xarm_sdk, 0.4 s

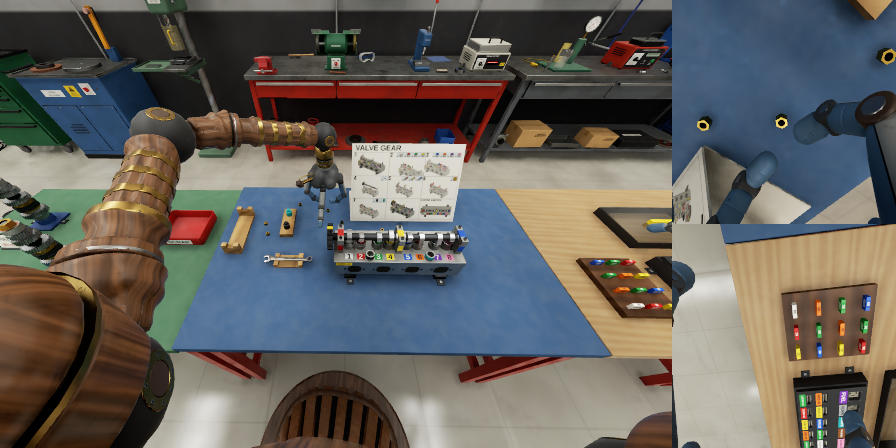R 500 -796 257, 0 0 -100, 74 -67 0, 195, tips 0 -110 179, 145 0 158, 0 110 179, -145 0 158. L 780 172 57, -1 0 -100, -5 100 0, 28, tips 0 25 163, 143 0 161, 0 -22 163, -146 0 158. Base. Head 10 48. Camera 114 11 689, 65 12 -75, 18 -98 0
right.set_servo_cartesian([500.3, -795.6, 257.2, -180.0, 0.0, 48.0])
right.set_gripper_position(850)
right.move_thumb(0.0, -109.7, 178.7)
right.move_index(145.3, 0.0, 157.8)
right.move_middle(0.1, 109.5, 178.8)
right.move_ring(-145.5, 0.0, 157.9)
left.set_servo_cartesian([779.6, 171.8, 57.4, 179.7, -0.3, -177.0])
left.set_gripper_position(120)
left.move_thumb(0.0, 24.8, 163.2)
left.move_index(142.6, 0.0, 160.7)
left.move_middle(-0.1, -22.4, 163.2)
left.move_ring(-145.8, 0.2, 157.8)
base.move(0.0, 0.0, 0.0)
head.move(10.1, 48.2)

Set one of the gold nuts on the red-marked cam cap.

right.set_servo_cartesian([500.1, -795.7, 257.1, -180.0, 0.1, 48.0])
right.move_index(145.1, 0.0, 158.0)
right.move_middle(0.1, 108.8, 178.9)
right.move_ring(-145.6, 0.0, 157.8)
left.set_servo_cartesian([780.1, 171.5, 43.6, 179.7, 0.0, -177.1])
left.set_gripper_position(103)
left.move_thumb(0.0, 22.6, 162.1)
left.move_index(147.6, 0.0, 156.7)
left.move_middle(-0.1, -21.4, 163.2)
left.move_ring(-145.2, 0.2, 158.3)
